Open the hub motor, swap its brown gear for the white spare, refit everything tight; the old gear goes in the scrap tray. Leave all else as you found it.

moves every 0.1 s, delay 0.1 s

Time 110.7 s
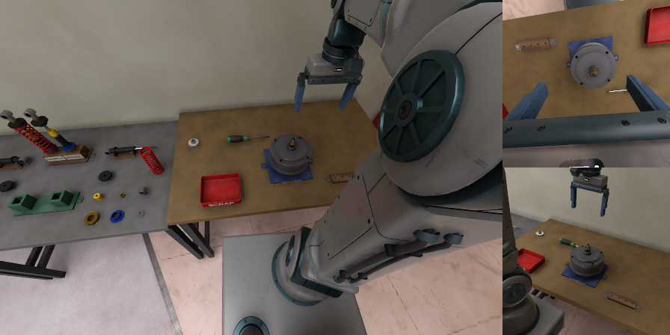C556 R544583352500600500400500492110e533515266 E496555

hold
B500500495
B500500481
R501500500 B501500461
B501500444
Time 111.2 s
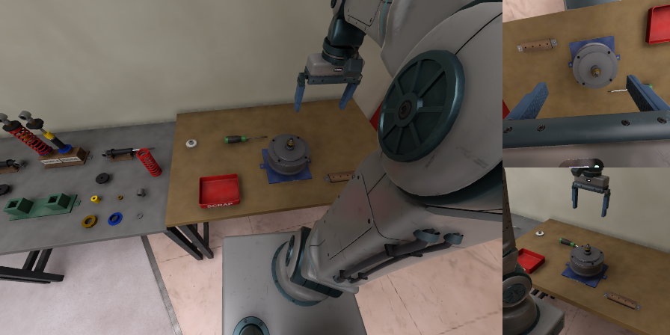C556 R544583352501600500400501492110e533515266 E496555

B501500435
R501500500 B500500433
B501500437
B501500448
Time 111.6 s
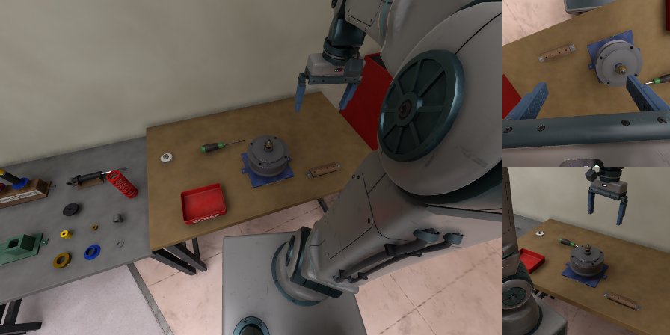C556 R544583352500600500400500492110e533515266 E496555

B501500465
R499500500 B500500484
R498499499
B500500500
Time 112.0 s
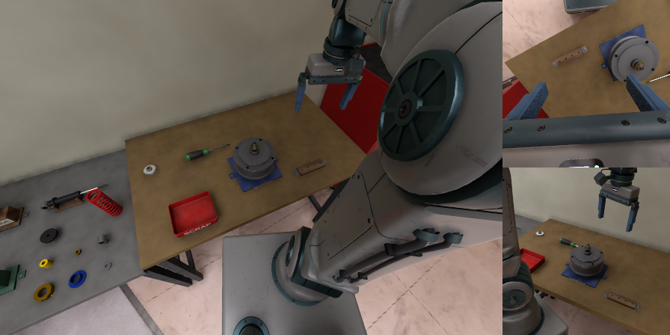C556 R544583352500600500400500492110e533515266 E496555

B500500498
B500500495
B500500493
B500500491
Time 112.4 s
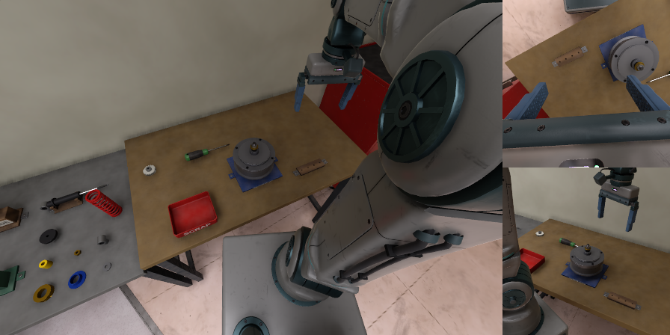C556 R544583352500600500400500492110e533515266 E496555

B500500489
B500500488
B500500487
B500500486
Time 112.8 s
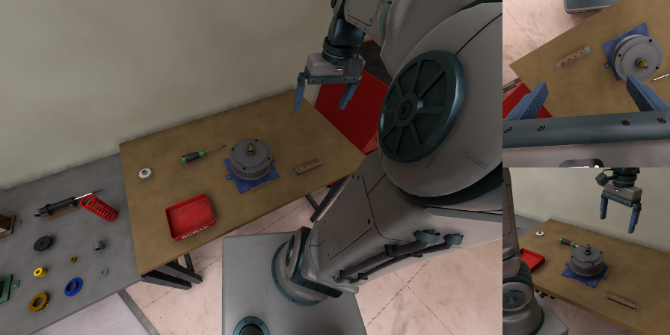C556 R544583352500600500400500492110e533515266 E496555

B500500485
B500500484
B501500484
B501500483
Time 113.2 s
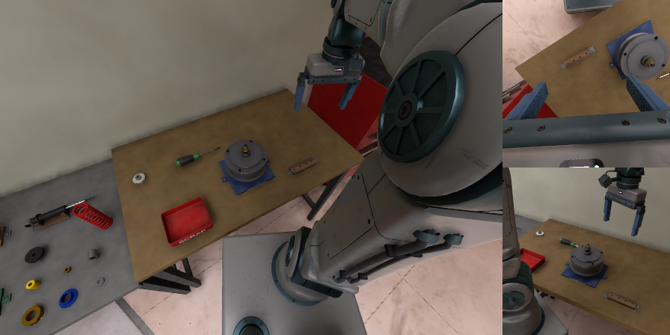C556 R544583352500600500400500492110e533515266 E496555

B500500482
B500500481
B500500481
B500500482
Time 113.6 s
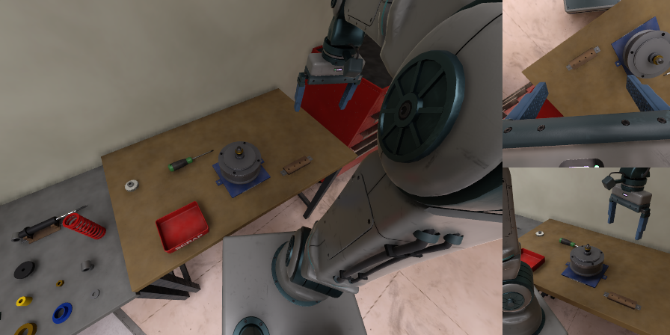C556 R544583352500600500400500492110e533515266 E496555

B500500482
R500500500 B501500482
B501500482
B500500482
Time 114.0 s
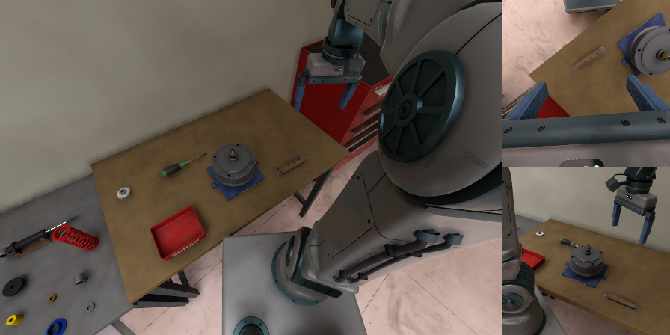C556 R544583352500600500400500492110e533515266 E496555

B500500483
B500500483
B500500484
B500500485
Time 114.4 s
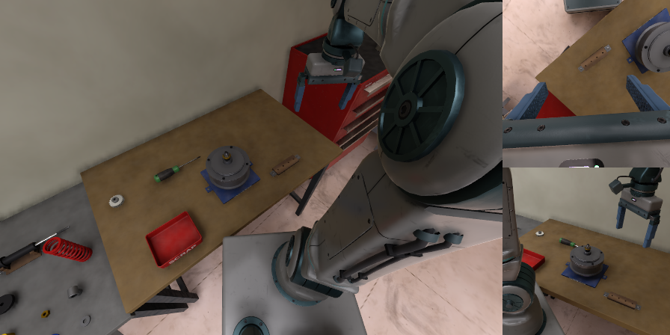C556 R544583352500600500400500492110e533515266 E496555

B500500487
B500500488
B500500489
B500500490
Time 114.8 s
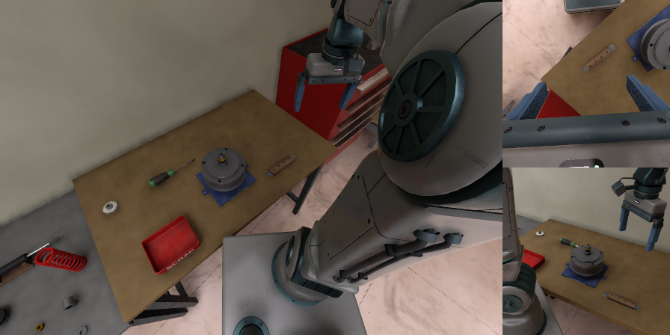C556 R544583352500600500400500492110e533515266 E496555

B500500491
B500500493
B501500494
hold
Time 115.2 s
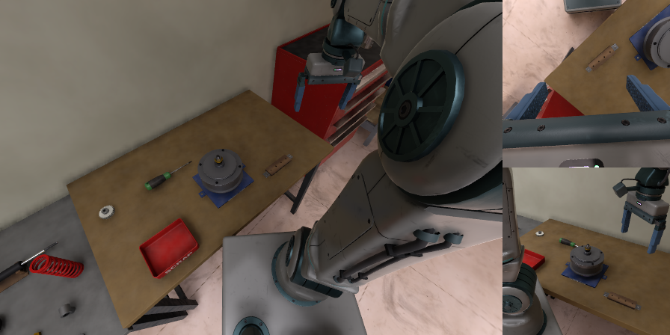C556 R544583352500600500400500492110e533515266 E496555

B500500498
hold
hold
hold
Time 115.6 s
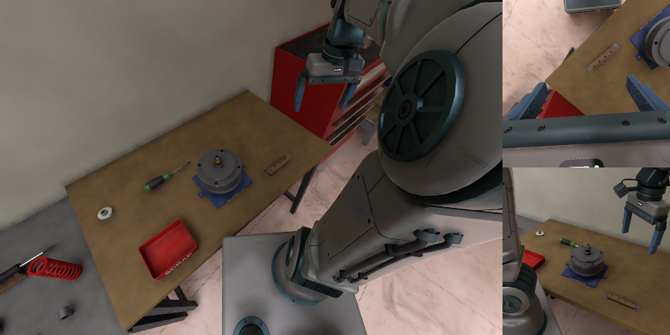C556 R544583352500600500400500492110e533515267 E496555

hold
hold
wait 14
R500497500e500497500
R500490500e500491500
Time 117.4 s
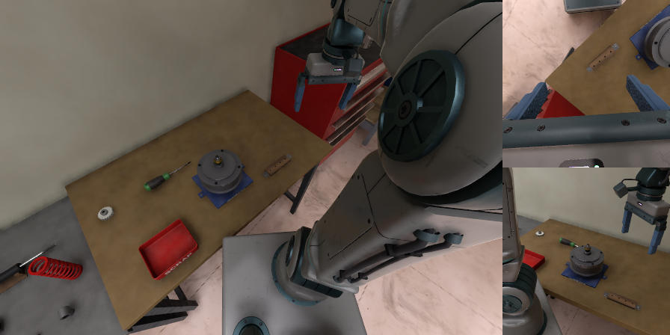C556 R544583352500600500400500492110e533515266 E496555

R500483500e500483500
R500476500e500479500
R500473500e500478500
R500475500e500478500
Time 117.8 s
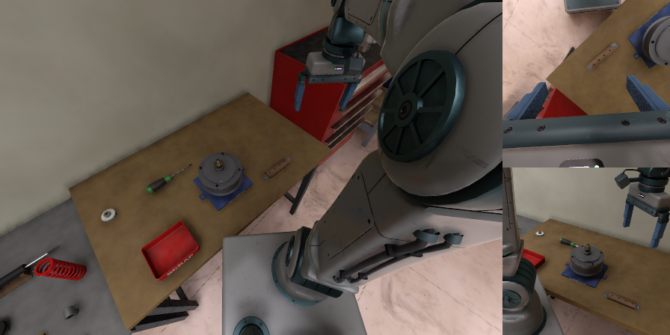C556 R544582352500600500400500492110e533515266 E496555

R500478500e500478500
R500480500e500478500
R500479500e500478500
R500478500e500478500
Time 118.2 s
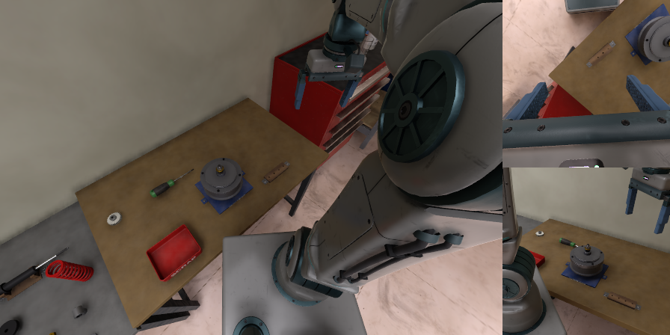C556 R544581352500600500400500492110e533515266 E496555

R500478500e500478500
R500481500e500478500
R500487500e500480500
R500494500e500488500
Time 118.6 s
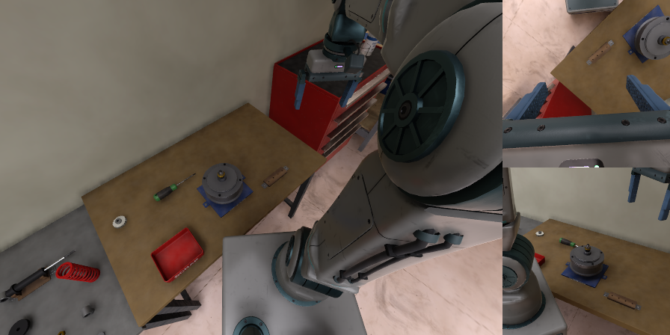C556 R544581352500600500400500492110e533515266 E496555

hold
hold
hold
hold
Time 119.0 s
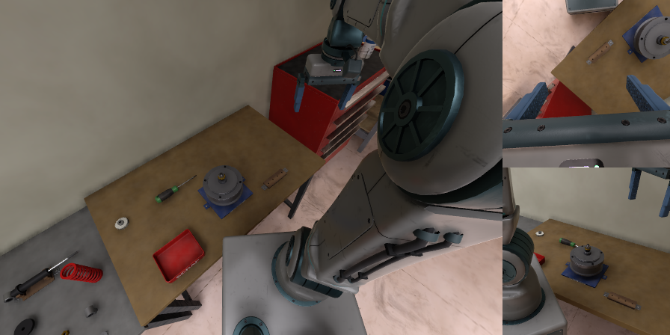C556 R544583352500600500400500492110e533515266 E496555

E502500
E518502
E546505
E581508
E611511
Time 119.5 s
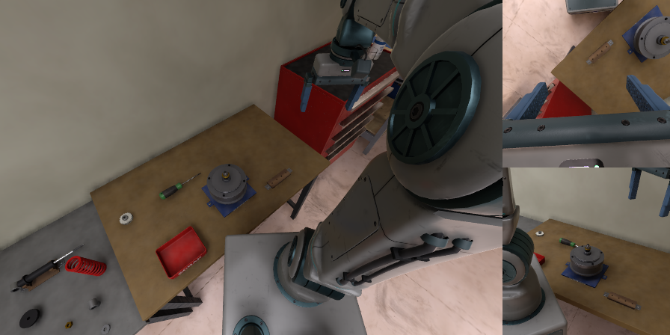C556 R551583350500600500400500498110e535515264 E499556

E629512
E630513
E614511
E583508
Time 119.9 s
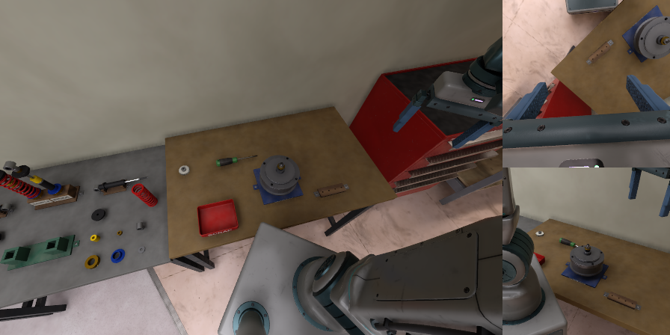C559 R602582313500600500410500545110e548514245 E527558

hold
R500500499
hold
hold
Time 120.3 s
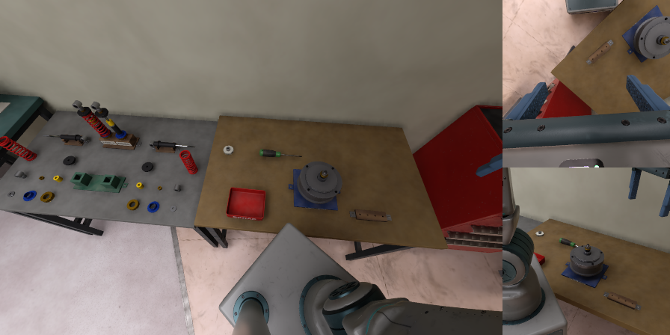C560 R621581281500600500426500568110e550514231 E543560

hold
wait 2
R493503507500507500460
R485508516500516500460
R475515526500526500460
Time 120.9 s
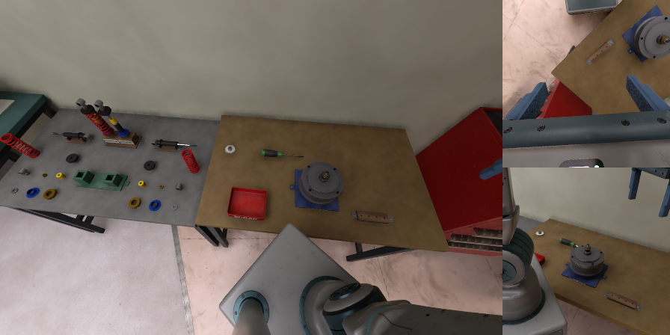C560 R620582281500600500429500571098e550514231 E544560

R468520533500533501468
R465523537501537501500
R464526538501539500500
R464528536500540500500
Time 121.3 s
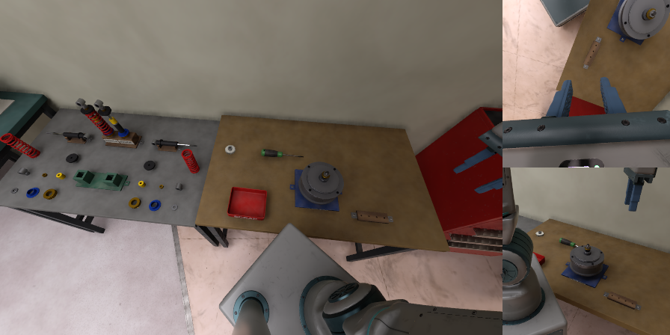C560 R609589294500600500466500594038e550514232 E544560

R464529536500540500500
R466530536500540501500
R467533534500540501500
R468535533501540500500
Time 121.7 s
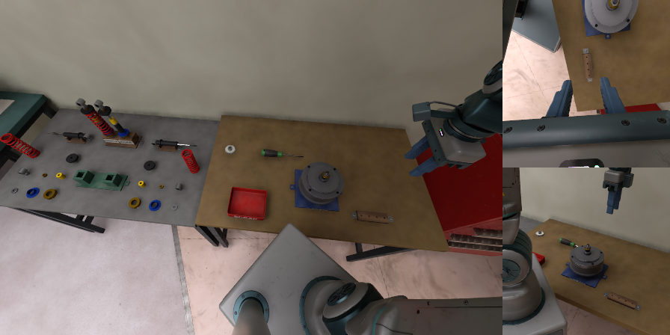C560 R594601308500600499522501598038e554514237 E544560

R468537532501540500500
R470539530500540500500
R472542528500540500500
R475545526500540500500
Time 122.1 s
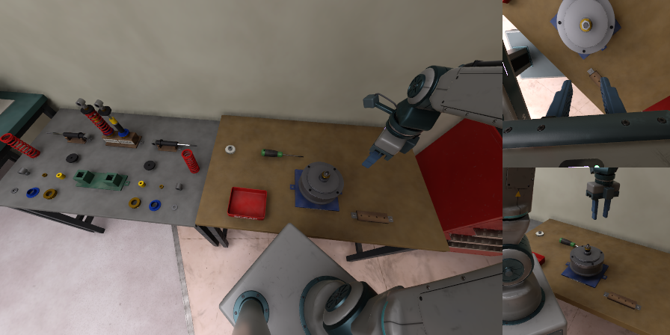C560 R581617322500600499571500571038e563516247 E544560

R478546522501538500500
R485538515501530500500
R492529508500522500500
R495523504500518500500e495507519
